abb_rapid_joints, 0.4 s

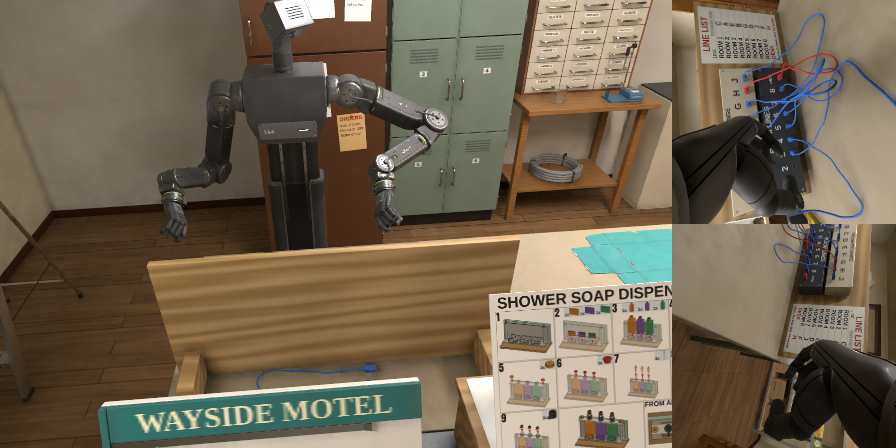R joints -19 12 29 127 42 -61 -83, 417 -379 152, 55 -48 -68, 65 76 0, 16, tips 14 19 91, 14 60 91, 5 37 62, -8 34 55, -18 33 50. L joints 1 68 -30 131 1 -55 12, 459 316 173, 48 55 -68, -76 65 -1, 16, tips 14 -20 90, 14 -59 91, 5 -37 62, -8 -34 55, -18 -33 50. Torso joints 816. Base. Camera 1722 93 1019, -84 3 -54, 6 100 -4
T_ROB_R: MoveAbsJ [-18.6,12.0,29.1,127.2,41.6,-61.2,-83.1], vmax, fine, tool0;
T_ROB_R: g_MoveTo 16.2;
T_ROB_R: Set_thumb [14.1,19.3,90.7];
T_ROB_R: Set_index [14.3,59.6,91.5];
T_ROB_R: Set_middle [5.4,36.7,62.0];
T_ROB_R: Set_ring [-8.1,33.7,55.3];
T_ROB_R: Set_little [-17.9,33.0,49.8];
T_ROB_L: MoveAbsJ [1.2,68.2,-30.4,130.7,1.0,-55.2,12.2], vmax, fine, tool0;
T_ROB_L: g_MoveTo 15.5;
T_ROB_L: Set_thumb [14.0,-19.6,90.4];
T_ROB_L: Set_index [14.4,-58.8,91.1];
T_ROB_L: Set_middle [5.4,-36.8,62.4];
T_ROB_L: Set_ring [-7.9,-33.8,55.5];
T_ROB_L: Set_little [-18.2,-32.7,50.1];
Set_torso [816.0];
Set_base [0.0,0.0,0.0];

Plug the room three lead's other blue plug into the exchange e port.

T_ROB_R: Set_thumb [14.1,19.4,90.7];
T_ROB_R: Set_index [13.7,60.5,91.1];
T_ROB_R: Set_middle [5.4,36.7,61.3];
T_ROB_R: Set_ring [-8.1,33.6,55.4];
T_ROB_R: Set_little [-17.8,33.1,49.9];
T_ROB_L: MoveAbsJ [-2.0,54.5,-30.2,126.2,-13.4,-78.1,22.2], vmax, fine, tool0;
T_ROB_L: g_MoveTo 15.9;
T_ROB_L: Set_thumb [14.3,-19.1,90.3];
T_ROB_L: Set_middle [5.4,-36.8,62.5];
T_ROB_L: Set_ring [-7.9,-33.8,55.6];
